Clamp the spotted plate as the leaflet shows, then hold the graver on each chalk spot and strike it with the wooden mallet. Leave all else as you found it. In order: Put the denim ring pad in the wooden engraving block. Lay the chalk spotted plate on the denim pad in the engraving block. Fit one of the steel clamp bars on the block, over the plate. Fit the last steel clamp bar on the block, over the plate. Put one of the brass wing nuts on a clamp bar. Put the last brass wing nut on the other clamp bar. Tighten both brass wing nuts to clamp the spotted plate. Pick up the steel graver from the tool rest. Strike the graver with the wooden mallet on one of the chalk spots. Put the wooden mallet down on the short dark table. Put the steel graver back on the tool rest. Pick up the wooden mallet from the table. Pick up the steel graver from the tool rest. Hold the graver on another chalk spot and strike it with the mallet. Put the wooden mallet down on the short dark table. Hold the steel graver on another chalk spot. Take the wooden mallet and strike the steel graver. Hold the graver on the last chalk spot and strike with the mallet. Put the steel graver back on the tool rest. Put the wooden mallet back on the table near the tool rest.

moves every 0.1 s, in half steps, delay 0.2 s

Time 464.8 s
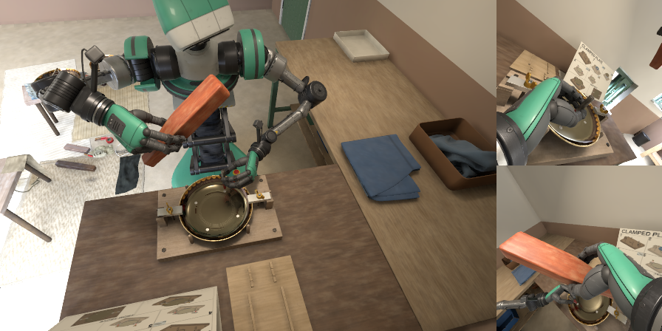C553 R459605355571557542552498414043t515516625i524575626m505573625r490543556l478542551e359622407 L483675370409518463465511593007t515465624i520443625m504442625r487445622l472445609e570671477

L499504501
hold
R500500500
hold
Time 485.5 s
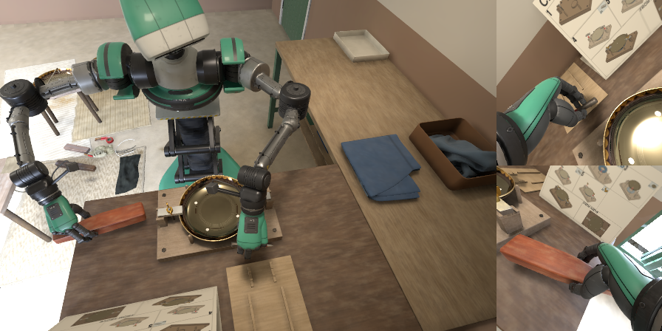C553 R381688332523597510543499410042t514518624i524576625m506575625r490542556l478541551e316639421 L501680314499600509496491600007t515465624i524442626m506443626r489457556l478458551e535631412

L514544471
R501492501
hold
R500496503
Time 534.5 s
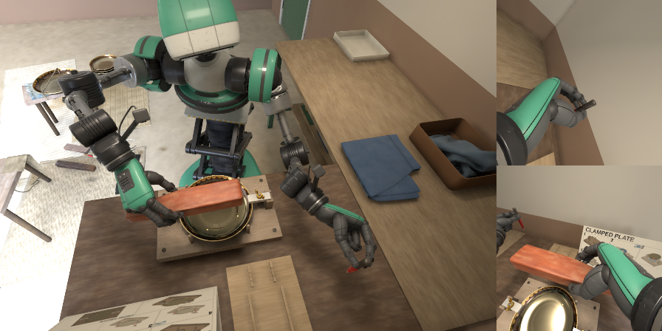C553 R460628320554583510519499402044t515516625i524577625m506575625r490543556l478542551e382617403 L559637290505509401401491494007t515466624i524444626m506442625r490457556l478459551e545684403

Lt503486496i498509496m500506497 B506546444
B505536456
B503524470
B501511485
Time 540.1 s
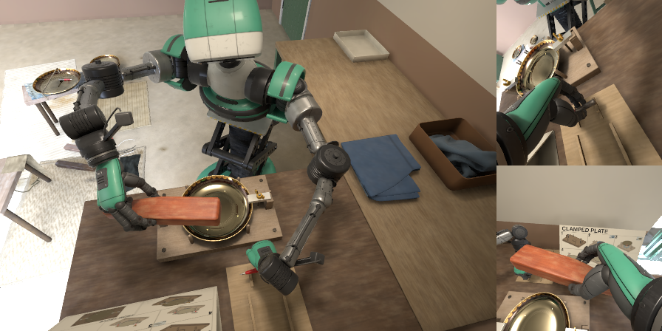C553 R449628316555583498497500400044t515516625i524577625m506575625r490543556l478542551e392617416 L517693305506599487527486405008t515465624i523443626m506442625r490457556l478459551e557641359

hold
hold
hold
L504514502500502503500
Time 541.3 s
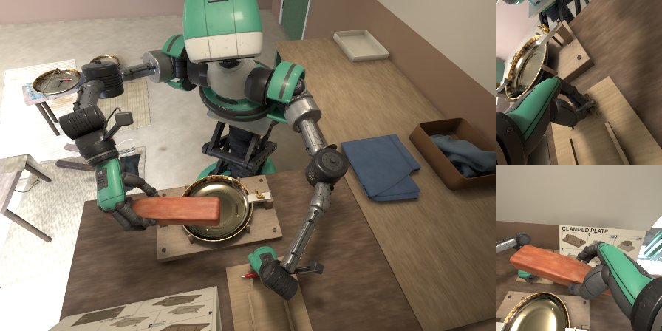C553 R449628316555583498497500400044t515516625i524577625m506575625r490543556l478542551e392617416 L518702305502599486523486404008t515466624i523443626m506442625r490457556l478459551e557645359

Lt500501500i500498500m500498500
Lt500502500i500497500m500497500
L501498501t500505500i500493500m500494500r500501501l500501501
Lt500507500i500492500m500494500r500500503l501502503
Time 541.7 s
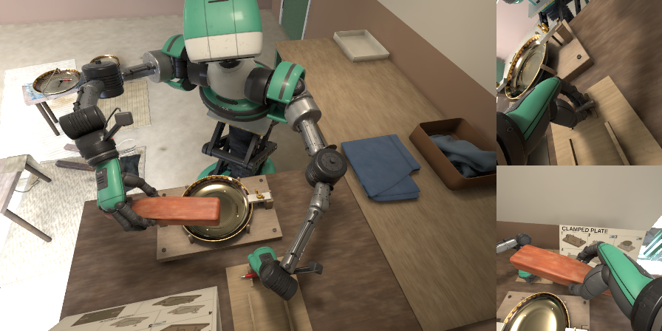C553 R449628316555583498497500400044t515516625i524577625m506575625r490543556l478542551e392617416 L518702305502599486523486404012t515468625i523441626m506440625r490457556l478459551e557645359

Lt501504499r500502506l501502505
Lr500501504
Lr501503504
Lr500502503l500500502
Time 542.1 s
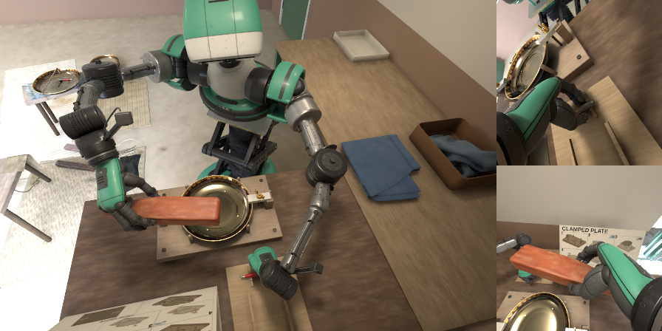C553 R449628316555583498497499400044t515516625i524577625m506575625r490543556l478542551e392617416 L518702305502599486523486404025t515473624i523433626m506434625r490458560l479461555e557645359

L500494500r500501503
L500478500i501501499r500500502l500500502
L499456501t500500501r500500502e506478497
L500430503r500499502l501500502e509468498
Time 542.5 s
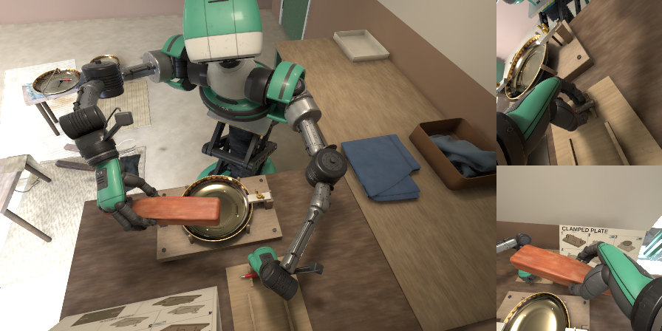C553 R449628316555583498497500400044t515516625i524577625m506575625r490543556l478542551e392617416 L518702305502599486523486404025t515473624i523433626m506434625r490460564l478461557e557645359

L498416510e511468500
L491418544e539476513
L484430583e566484524
L482440607
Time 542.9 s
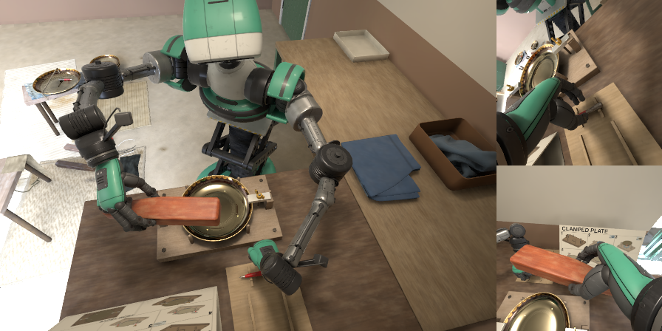C553 R449628316555583498497500400044t515516625i524577625m506575625r490543556l478542551e392617416 L517688306502599486523486404024t515473625i524434625m506434625r490460566l479461559e558640359

Ri497481496m501485496 L479444612
L476446612
L474450614
L473454615
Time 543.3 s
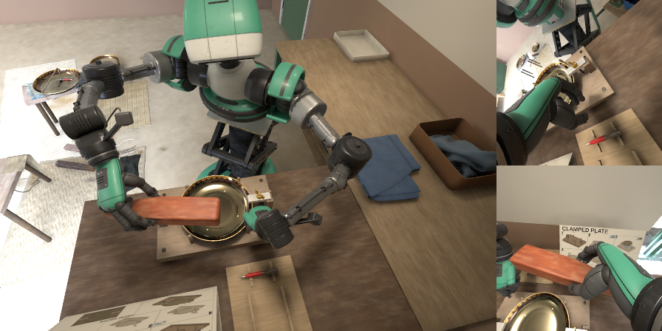C553 R450628316555583498497500400044t515516625i523577625m507575625r490543556l478542551e392617416 L513674329502599485523485404024t515473625i524434625m506434625r490460566l479461560e574637366

L470456618e529486520
L467460618e518482513
L463462613
L455464590
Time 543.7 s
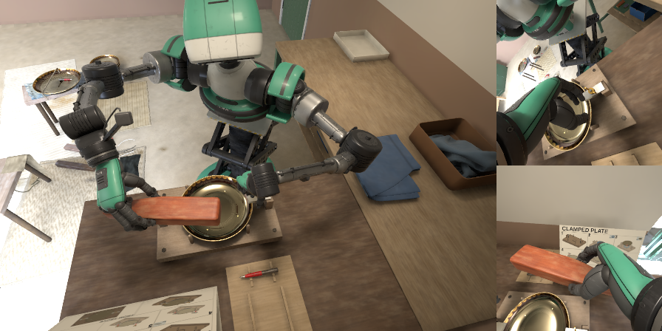C553 R450628316555583498497500400044t515516625i523576625m507575625r490543556l478542551e392617416 L507665352502599485523485404024t515473625i524434625m506434625r490460566l479461560e580635369

L451462553
L462460483
L480464428
L494478435
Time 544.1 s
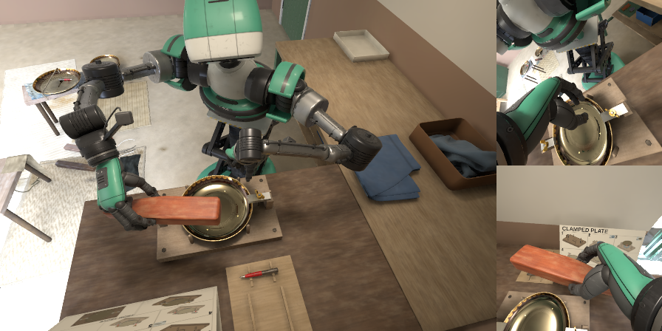C553 R450628316555583498497499400044t515516625i523576625m507575625r490543556l478542551e392617416 L500658364502599485523485404024t515473625i524434625m506433625r490460566l479461560e577633368

L501490472
hold
L501498501
B500500501
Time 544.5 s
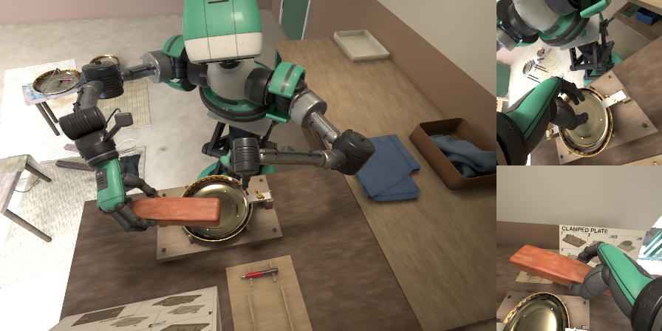C553 R449628316555583498497500400044t515516625i523576625m507575625r490543556l478542551e392617416 L498655354502599486523486404024t515473625i524434625m506433625r490460566l479461560e571632364

B498502507
B494507519
Ri499482496m499485495 B489512533
B484517546
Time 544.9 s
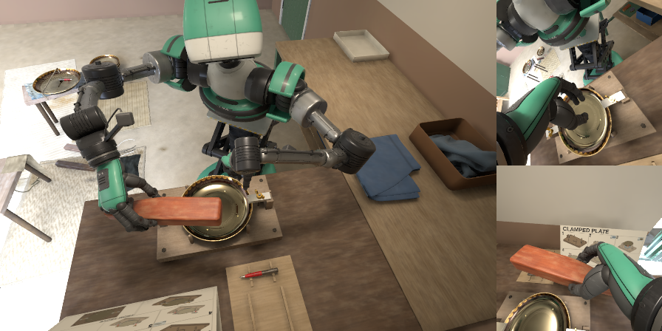C553 R451628316555583499498500400044t515516625i523576625m507575625r490543556l478542551e393617416 L500655354503599486524486404024t515473625i524434625m506433625r490460566l479461560e572632365

B479521558
B476524567
B474525574
B472526579
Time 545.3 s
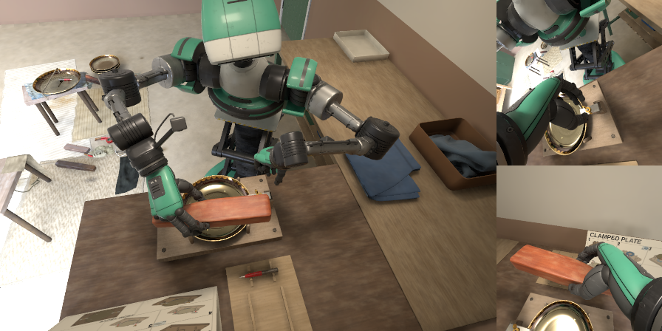C553 R483628315555583506512500401044t515516625i523577625m506575625r490543556l478542551e408617407 L525655360504599487537486408024t515473625i524434625m506433625r490460566l479461560e592632378

B471527581
B472527579
B474526575
B476524569
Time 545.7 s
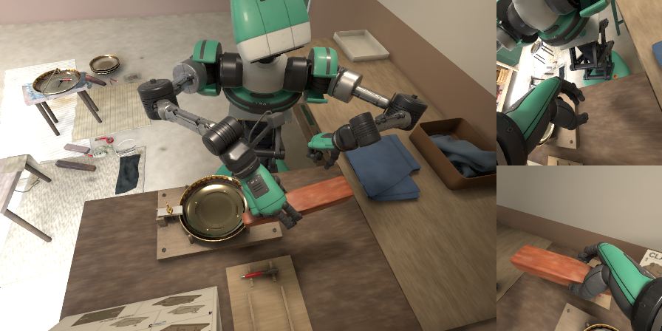C553 R538628325551584520536500407044t515516625i523577625m506575625r490543556l478542551e446617395 L568655379507599488559486421024t515473625i524434625m506433625r490460566l479461560e631632416

B479521561
B483518550
B487513538
B492508524
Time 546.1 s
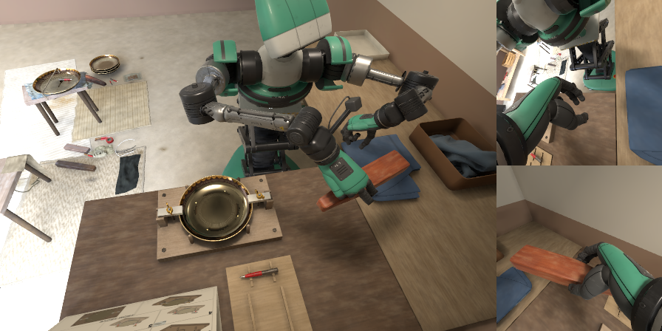C553 R572628338547584528551500414044t515516625i523577625m506575625r490543556l478542551e467617392 L593655396509599489571486431024t515473625i524434625m506433625r490460566l479461560e647632440

hold
hold
hold
hold
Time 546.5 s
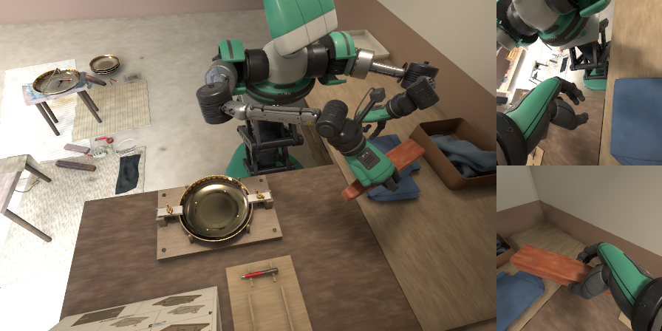C553 R583628345546584530556499417044t515516625i523577625m506575625r490543556l478542551e478617392 L601655404510599490575486435024t515473625i524434625m506433625r490460566l479461560e654632454

hold
hold
hold
hold
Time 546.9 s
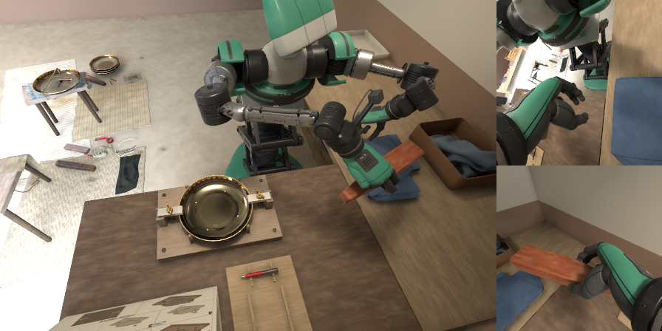C553 R582628344546583530556499417044t515516625i523577625m506575625r490543556l478542551e478617392 L600655403510599490575486435024t515473625i524434625m506433625r490460566l479461560e653632454

R492538486500504500500
R487580471497510500500
R482608462497520500500
R483602464494526500500e472526496
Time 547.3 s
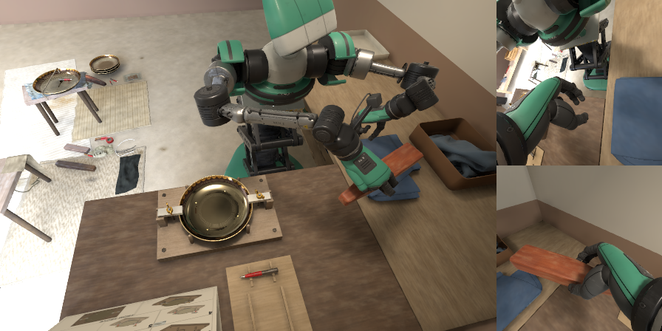C553 R581633342546584529554500416044t515516625i523577625m506575625r490543556l478542551e477618392 L600655403510599490575486435024t515473625i524434625m506433625r490460566l479461560e653632454

R483600467494530503500
R483598467494534503500
R483602467494536503500
R483604467494534503500
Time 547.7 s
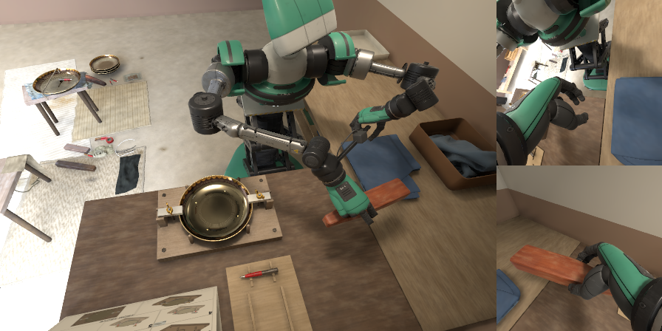C553 R578657333550585515535496406044t515516625i523577625m506575625r490543556l478542551e471626391 L600655403510599490575486435024t515473625i524434625m506433625r490460566l479461560e653632454

R484602465494530503500e510526496
R484602465494528503500e516530496
R484600465496520501500e519538496
R486596467497512500500e517544498
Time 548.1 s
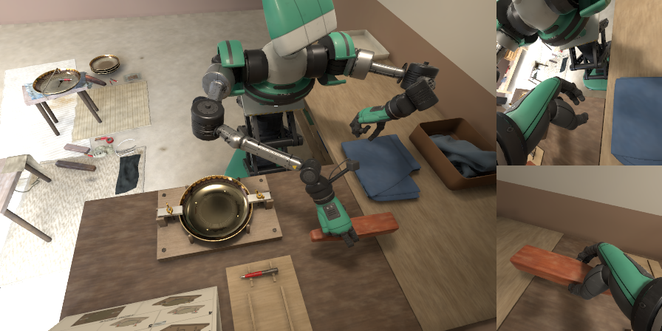C553 R575677326550587502516494401044t515516625i523577625m506575625r490543556l478542551e471630391 L600655403510599490575486435024t515473625i524434625m506433625r490460566l479461560e653632454

R490560477
R495522491
hold
hold
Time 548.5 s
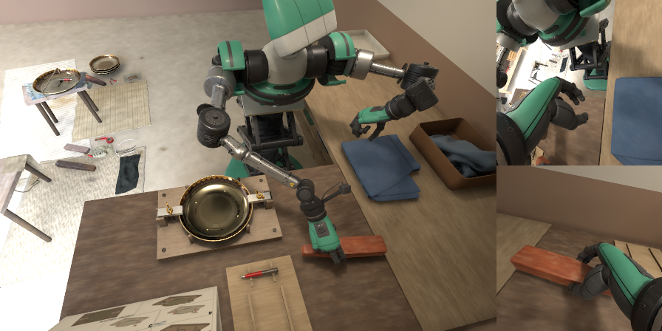C553 R573693320549587497508492401044t515516625i523577625m506575625r490543556l478542551e475638390 L600655403510599490575486435024t515473625i524434625m506433625r490460566l479461560e653632454

hold
R499496501500500500500
R500506503499502501500
R503522503496504504500
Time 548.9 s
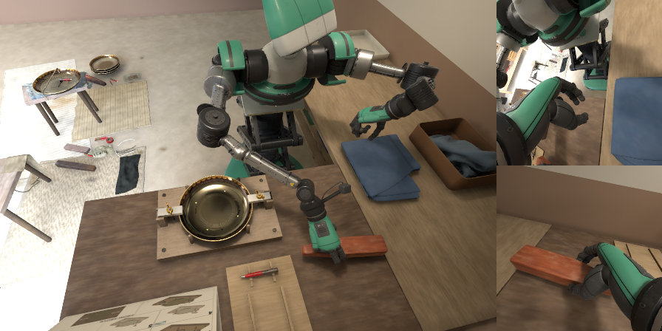C553 R573693320549587497508492401044t515516625i523577625m506575625r490543556l478542551e475638390 L600655403510599490575486435024t515473625i524434625m506433625r490460566l479461560e653632454

R504532504496504504500
R501526501
R499518501t503535490i499483497
R497516503
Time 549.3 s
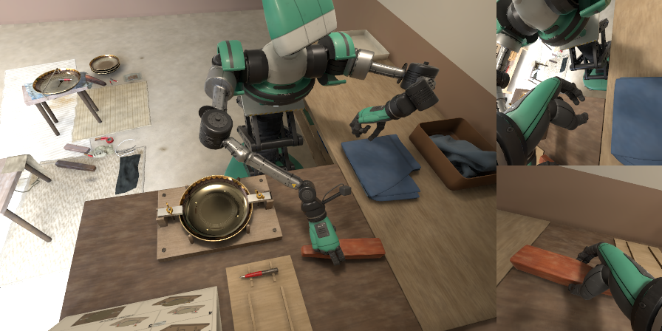C553 R573698321547588494506490401044t515516625i523576625m506575625r490543556l478542551e476640390 L600655403510599490575486435024t515473625i524434625m506433625r490460566l479461560e653632454

R500514503t501519497i500491499m500492498
Rt500499500i499500500m500499500
Ri499501500m500501500
Rt500499500i499502500m500502500
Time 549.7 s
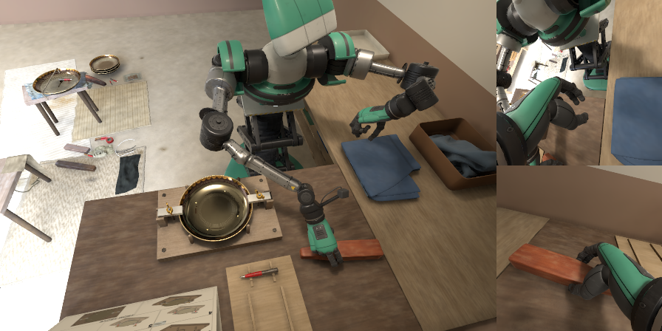C553 R573701321547588494506490401045t515516625i524577625m506575625r490543556l478542551e477642390 L600655403510599490575486435024t515473625i524434625m506433625r490460566l479461560e653632454

Rt500499500i500502500m500502500
Rt501498500i500503500m500503500
Rt501492499i501508500m500508500r500498503l500499503
Rt500489500i501513500m500512500r500499503
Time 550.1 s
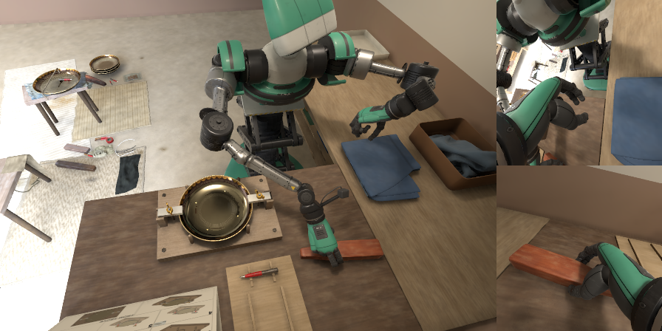C553 R573701321547588494506490401050t514513625i523579626m506577626r490543556l478542551e477642390 L600655403510599490575486435024t515473625i524434625m506433625r490460566l479461560e653632454

Rt500492500i501509500r500498507l501498506
Ri500503500r500500504
Rr500500502l500500503
Rt500501500r500500502l500500502
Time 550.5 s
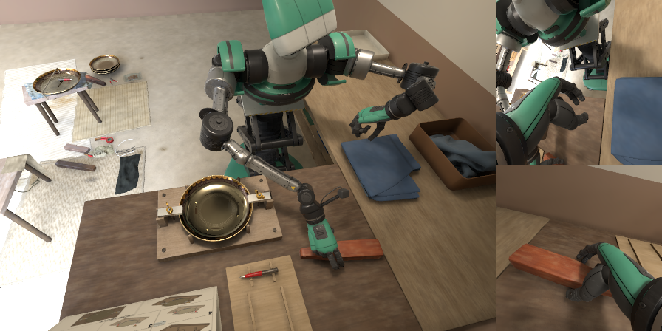C553 R573701321547588494506490401072t515503625i524591626m506589626r490541561l478540555e477642390 L600655403510599490575486435024t515473625i524434625m506433625r490460566l479461560e653632454

R500488500
R500468500r500500502l501499502
R500442500r500500502e493466498
R500420500e492456500
R500406500r500499501e492452500
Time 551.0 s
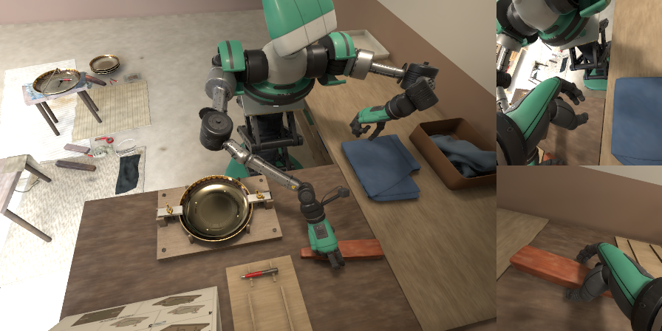C553 R573699321547588494506490401071t515504625i524590626m506590626r490541564l478539558e476641390 L600655403510599490575486435024t515473625i524434625m506433625r490460566l479461560e653632454

R501402501r500499501e493454501
R501402501e494456503
R500400500e496456504
R500422500
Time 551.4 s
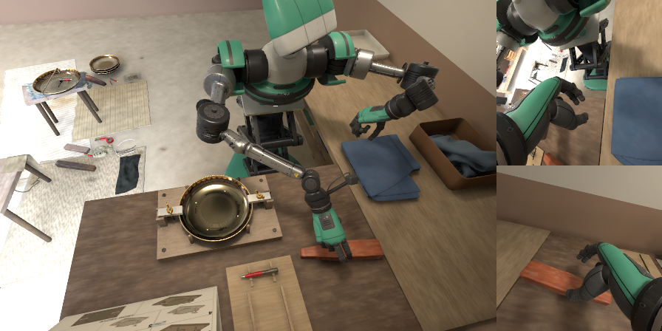C553 R573681321547588494506490401071t515504625i524590626m506590626r490541565l479539559e475632390 L600655403510599490575486435024t515473625i524434625m506433625r490460566l479461560e653632454

R500460500
hold
R500500500
hold
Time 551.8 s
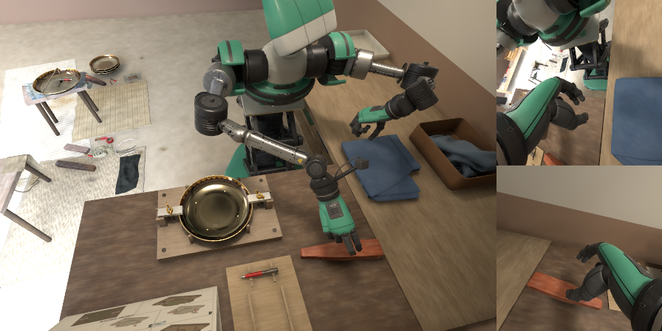C553 R573666321547588494506490401071t515504625i524590626m506590626r490540566l479539559e474626391 L600655403510599490575486435024t515473625i524434625m506433625r490460566l479461560e653632454

hold
hold
hold
hold
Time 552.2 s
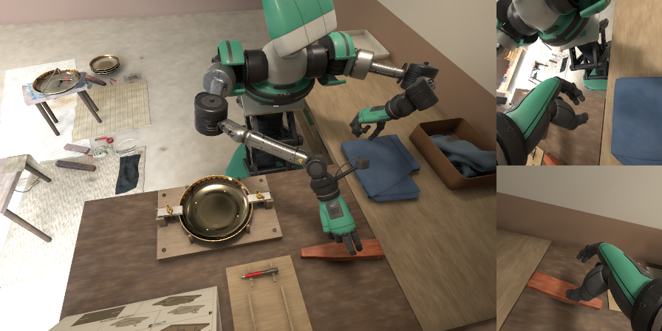C553 R573666321547588494506490401071t515504625i524590626m506590626r490540566l479539559e474626391 L600655403510599490575486435024t515473625i524434625m506433625r490460566l479461560e653632454

hold
hold
hold
hold
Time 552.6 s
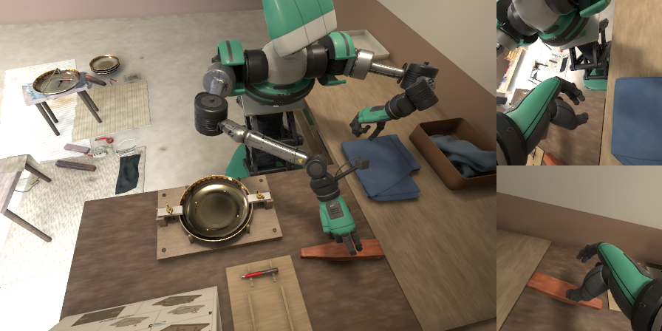C553 R573666321547588494506490401071t515504625i524590626m506590626r490540566l479539559e474626391 L600655403510599490575486435024t515473625i524434625m506433625r490460566l479461560e653632454

hold
hold
hold
hold
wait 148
done
